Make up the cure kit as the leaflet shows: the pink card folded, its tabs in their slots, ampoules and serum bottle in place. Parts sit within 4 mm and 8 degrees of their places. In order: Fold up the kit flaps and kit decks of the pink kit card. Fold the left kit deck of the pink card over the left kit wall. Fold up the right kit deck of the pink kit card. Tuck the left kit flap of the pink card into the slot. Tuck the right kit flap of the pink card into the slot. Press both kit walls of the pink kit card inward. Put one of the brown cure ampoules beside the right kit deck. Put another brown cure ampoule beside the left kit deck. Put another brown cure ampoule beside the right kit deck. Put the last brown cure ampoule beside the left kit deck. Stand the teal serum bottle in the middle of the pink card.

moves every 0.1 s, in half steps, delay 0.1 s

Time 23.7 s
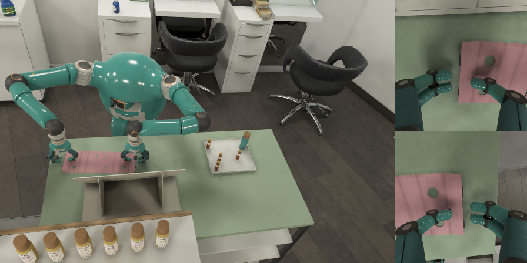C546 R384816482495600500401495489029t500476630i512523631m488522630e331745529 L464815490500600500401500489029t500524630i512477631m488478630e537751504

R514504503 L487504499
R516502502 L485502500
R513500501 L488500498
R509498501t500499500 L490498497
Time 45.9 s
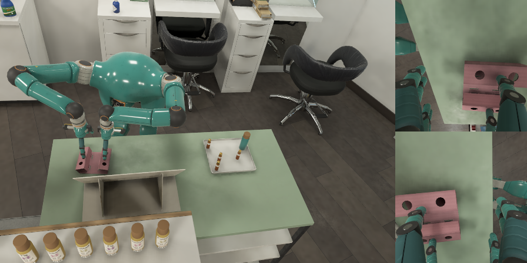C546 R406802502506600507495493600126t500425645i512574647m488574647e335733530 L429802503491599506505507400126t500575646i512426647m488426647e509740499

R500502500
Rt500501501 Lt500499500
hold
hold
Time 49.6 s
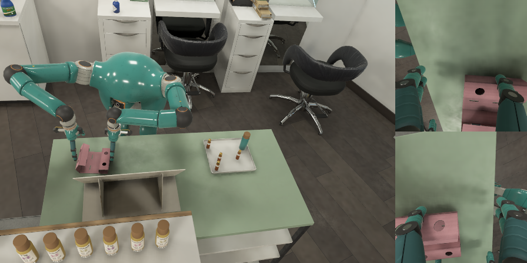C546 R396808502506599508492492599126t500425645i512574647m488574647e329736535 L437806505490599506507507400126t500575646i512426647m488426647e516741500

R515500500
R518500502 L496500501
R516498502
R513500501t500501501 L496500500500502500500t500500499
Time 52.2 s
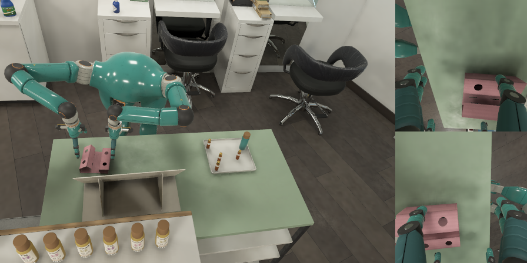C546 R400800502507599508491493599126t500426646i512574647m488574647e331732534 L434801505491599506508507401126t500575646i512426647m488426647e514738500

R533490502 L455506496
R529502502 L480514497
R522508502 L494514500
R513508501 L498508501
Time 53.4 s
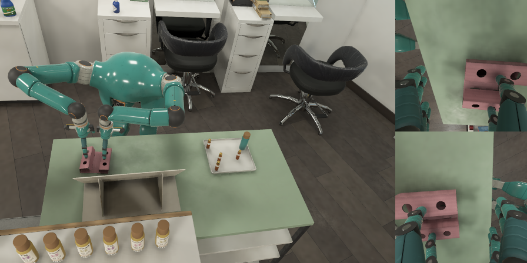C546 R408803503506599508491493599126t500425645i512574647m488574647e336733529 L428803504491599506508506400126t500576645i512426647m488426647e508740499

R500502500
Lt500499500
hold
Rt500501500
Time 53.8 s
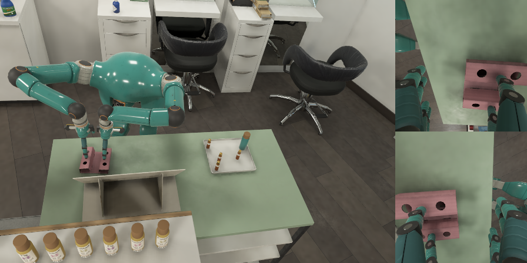C546 R408803503506599508491493599126t500425645i512574647m488574647e336733529 L428803504491599506508506400126t500575645i512426647m488426647e508740499

L500500500
R500502500 L497496499501500502500
R500504500 L491490499500500504500
L478486500500500511500
L465490499500500517500
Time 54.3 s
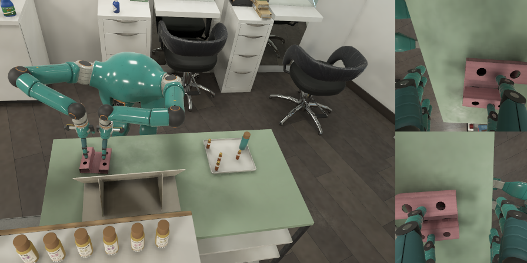C546 R408803503506599508491493599126t500425645i512574647m488574647e336733529 L426801504487599506507507400126t500575645i512426647m488426647e508740499

L461506498498500518500
L465524499498500516500
L478538500500500511500
L492540501
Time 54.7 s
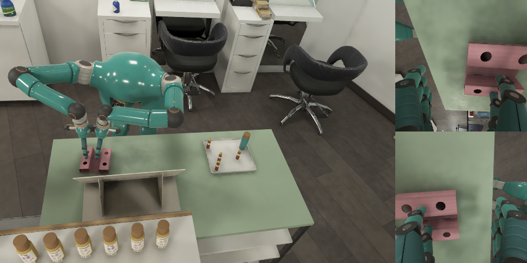C546 R408803503506599508491493599126t500425645i512574647m488574647e336733529 L419804504476597505507507400126t500575645i512426647m488426647e507744498

R500504500t500501501 L494530500
R500506500 L491516499
R500506500 L491506499
L493500498
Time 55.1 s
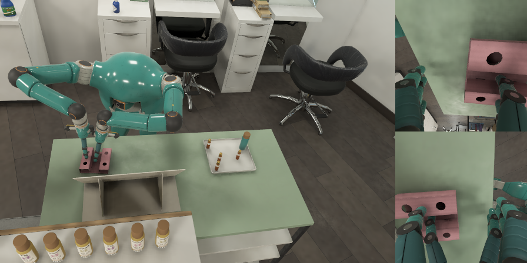C546 R408804503506599508491493599126t500425646i512574647m488574647e336733529 L417810504476597505507507400126t500575645i512426647m488426647e505747497

R500504500 L495500498
L496500500
L496500500
R500504500
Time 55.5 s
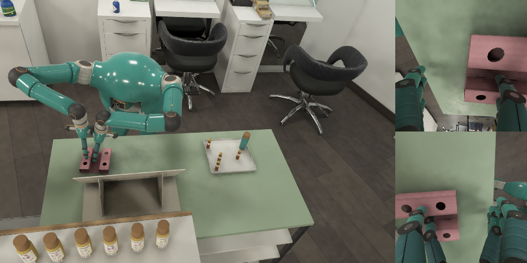C546 R408804503507600507491493599126t500425646i512574647m488574647e336733529 L416810504475597505507507400126t500575645i512426647m488426647e504747497

L497500499
L496500500
Rm500499500
Rt500501500 Lm500500499
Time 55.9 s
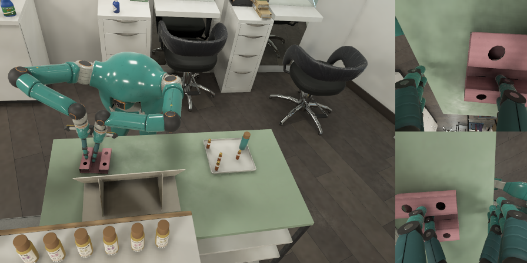C546 R408804503506600507491493599126t500425645i512574647m488574647e336733529 L415810504476597505507507400126t500575645i512426647m488427647e504747497

R500506500
hold
R500508500
hold
R500508500 Lm500498500
hold
Rm500498501
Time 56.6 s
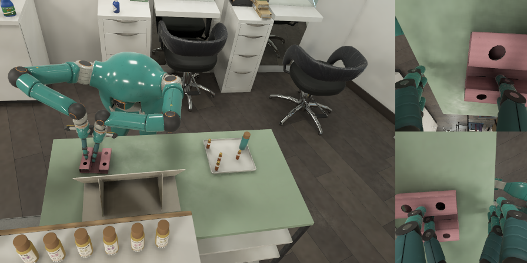C546 R408804503507600507491494599126t500424645i512574647m488575646e336733529 L415810504476597505507507400126t500575645i512426647m488426647e504747497

hold
Rt500502501 L497498499500502500500
R500504500m500497501 L502498499500506500500e502496499
R500502500 L507500502500510500500m500499499e509496501
R500498500m500498500 L511500500500514500500e511498500
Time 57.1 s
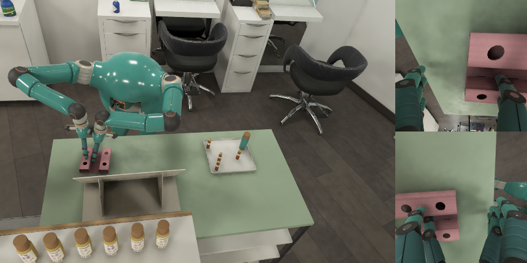C546 R408804503507600507491494599126t500425645i512574647m488572647e336733529 L416810504476597506502506400126t500575645i512426647m488426646e504746497

R500498500t500502501m500501500 L508500499500514500500m500501500
R500498500
L502500499
hold
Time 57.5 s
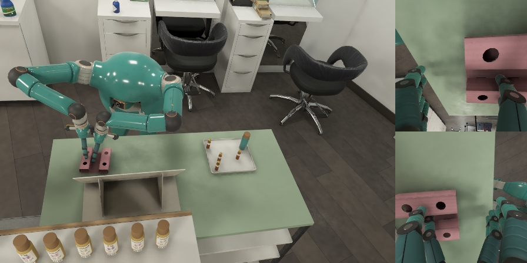C546 R408804503506599508491493599126t500426646i512574647m488574647e336733529 L417810504476597507497506400126t500575645i512426647m488426646e505747497

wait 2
L498500501
R500500500 L496500500
L496500500
hold
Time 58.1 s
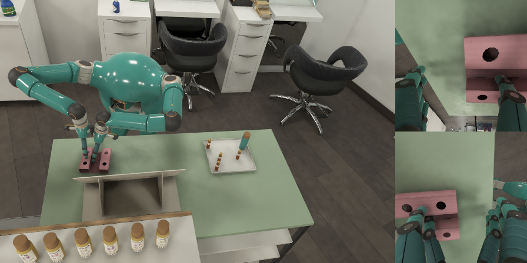C546 R408804503506599508491493599126t500426646i512574647m488574647e336733529 L417810504476597507497506400126t500575645i512426647m488426646e505747497

Rt500500499
hold
hold
hold
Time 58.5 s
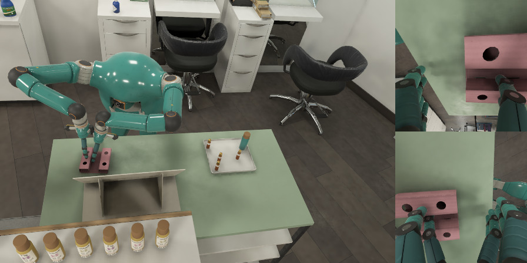C546 R408804503506599508491493599126t500426645i512574647m488574647e336733529 L417810504476597507497506400126t500575645i512426647m488426646e505747497

Rt500499501 Lt500501500
R502502499 L499502503
R502504499
R500506500 L500500500t500499500
R500506500
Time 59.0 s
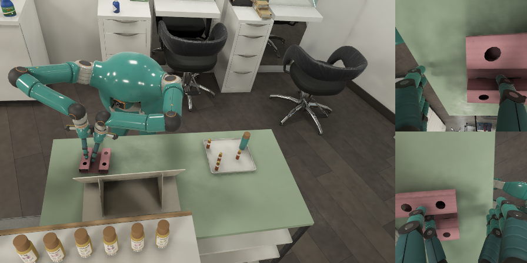C546 R408804503506599508491493599126t500425646i512574647m488574647e337733529 L416810504476597507497506400126t500576645i512426647m488426646e505747497

R500506500t500501500
hold
R498506501
Rt500501500
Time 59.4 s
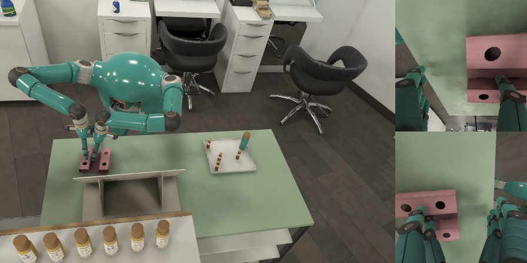C546 R408804503507600507491494599126t500424645i512574647m488574647e336733529 L416810504476597507497506400126t500575645i512426647m488426646e505747497

hold
Rt500502500
hold
L502500499
R498494501t500503501 L504498499500498500500
R494486502503498501500 L508494499500496500500
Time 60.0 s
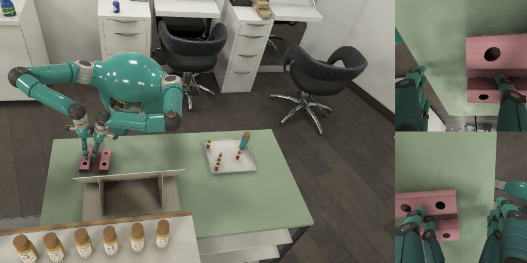C546 R408804503506600507491493599126t500425645i512574647m488574647e336733529 L417810504476597507498506400126t500575645i512426647m488426646e505747497

R483484500 L508480499500494500500
R471488498t500499501 L507464502500492500500
R464496497e479494523 L510458503502488493500
R464504497t500499500e480500521 L516462502500488485500
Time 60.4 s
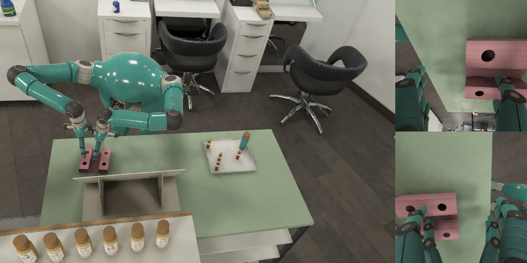C546 R403802503506599508490493599126t500426646i512574647m488574647e333732533 L419804504476597506503506400126t500575645i512426647m488426646e507742498

R469510497 L536476503501492480500
R475516497 L558490505503498480500
R486520497 L569500505503500486500
R496522500 L567508506
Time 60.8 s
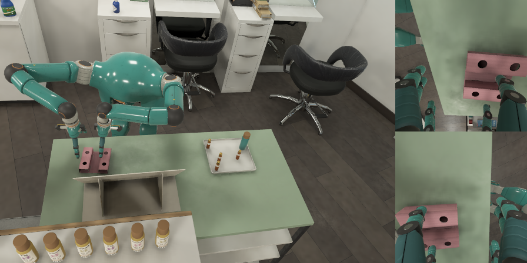C546 R397805502506599508490492599126t500425646i512574647m488574647e329734535 L430800505490599506508507401126t500575645i512426647m488426646e511738500

R501520502 L552516505
R504518500 L531522503
R506512500 L511526500
R509506501 L496524500
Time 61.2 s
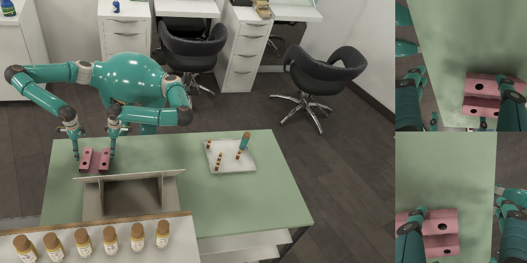C546 R397808502506599508490492599126t500425646i512574647m488574647e330736534 L438804506490599506508507401126t500575645i512426647m488426646e518741500

R511502500 L489512500
R509502501 L489504500
R509500501 L491500499
R509500501 L491500499
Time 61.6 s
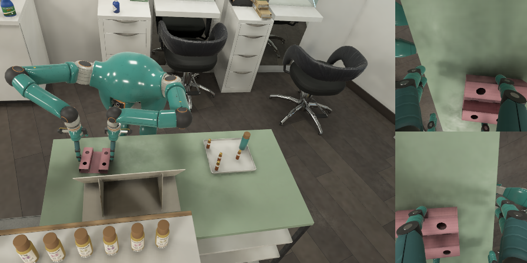C546 R399809502506599508490492599126t500425646i512574647m488574647e331736533 L436806505491599506509507401126t500575645i512426647m488426646e516742500

L491500499
R507500502 L491498499
hold
R506498500
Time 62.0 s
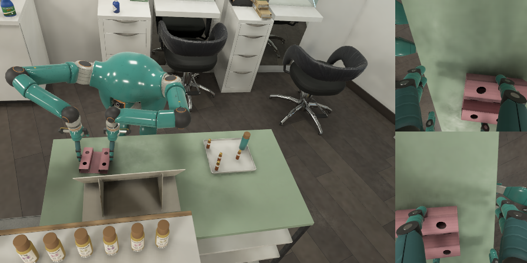C546 R400809503506600508492492599126t500425645i512574647m488574647e332736532 L435806505491599506510507401126t500575645i512426647m488426646e515742499

R506498500
hold
hold
R507500502 L492500501
R509500501
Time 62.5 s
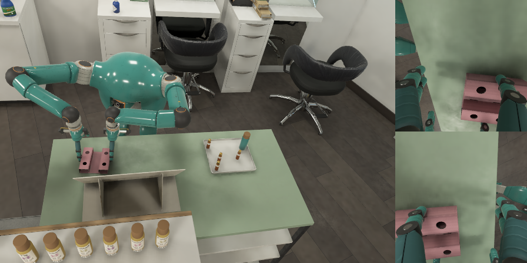C546 R400809503506600508493492599126t500425645i512574647m488574647e332736532 L435806505491599506511507401126t500575645i512426647m488426646e515742499

Lt500500501
hold
hold
Rt500501501 L491498499
